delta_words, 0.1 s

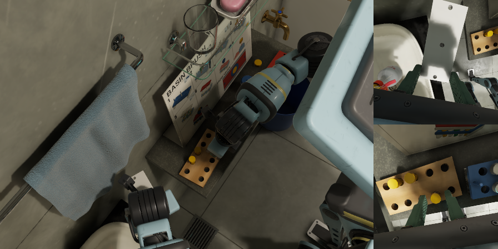R 27 1076 444, -18 98 12, 58 1 82, 36. L -135 927 208, -8 99 14, 87 0 50, 57. Base. Camera 1101, -6 90 44, 100 6 0

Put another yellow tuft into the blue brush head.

R right 0 close 21 L right 0 close 10 B500500500
